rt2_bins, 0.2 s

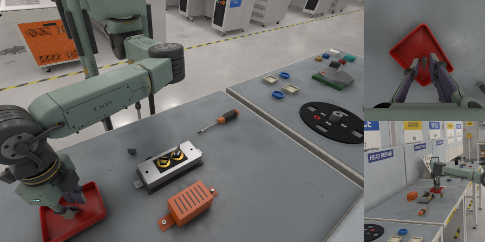R 703 -358 43, 0 0 -100, -80 60 0, 24. Base. Camera 1000 -266 499, -60 44 -67, 56 83 4

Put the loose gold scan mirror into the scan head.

0 127 130 147 128 128 128 204 128 128 128
